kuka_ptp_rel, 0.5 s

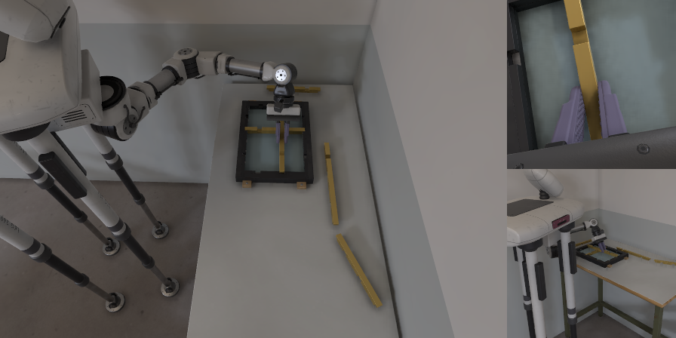R joints -50 81 82 94 68 85 66, 739 -80 890, -19 -50 -84, -94 35 1, 15. Torso joints 602. Base. Camera 438 -761 1789, 15 54 -82, 95 -30 -2

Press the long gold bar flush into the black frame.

PTP_REL {A1 -0.02, A2 -1.14, A3 1.19, A4 -0.25, A5 1.11, A6 -0.86, A7 0.76}
GRIP(0.0)
